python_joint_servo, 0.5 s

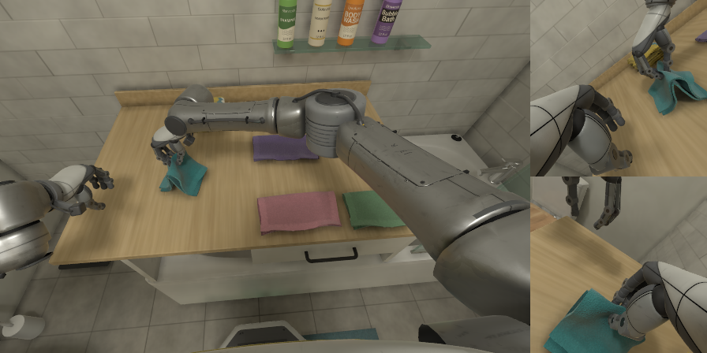R joints 79 7 -79 66 86 -44 -12, 643 235 958, 0 0 -100, 14 99 0, 7, tips 17 41 133, 24 63 135, 6 65 135, -11 61 132. L joints 2 81 -34 134 13 -52 75, 507 388 994, 18 0 -98, -98 0 -18, 40, tips 14 -23 134, 25 -78 135, 7 -78 135, -11 -79 132. Torso joints 817. Base. Head -5 52. Camera 130 -2 1514, 61 -5 -79, -8 -100 0
right.servo_j([1.372, 0.123, -1.384, 1.146, 1.505, -0.759, -0.209])
right.gripper.move(0.007)
right.move_thumb(0.017, 0.041, 0.133)
right.move_index(0.024, 0.063, 0.135)
right.move_middle(0.006, 0.065, 0.135)
right.move_ring(-0.011, 0.061, 0.132)
left.servo_j([0.029, 1.414, -0.589, 2.347, 0.225, -0.906, 1.304])
left.gripper.move(0.040)
left.move_thumb(0.014, -0.023, 0.134)
left.move_index(0.025, -0.078, 0.135)
left.move_middle(0.007, -0.078, 0.135)
left.move_ring(-0.011, -0.079, 0.132)
torso.move(0.817)
base.move(0.000, 0.000, 0.000)
head.move(-0.085, 0.908)

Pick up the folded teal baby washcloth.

right.servo_j([1.437, 0.232, -1.387, 1.345, 1.442, -0.785, 0.014])
right.gripper.move(0.000)
right.move_thumb(0.018, 0.052, 0.130)
right.move_index(0.023, 0.056, 0.133)
right.move_middle(0.006, 0.061, 0.134)
right.move_ring(-0.011, 0.059, 0.131)
left.gripper.move(0.039)
left.move_thumb(0.014, -0.022, 0.134)
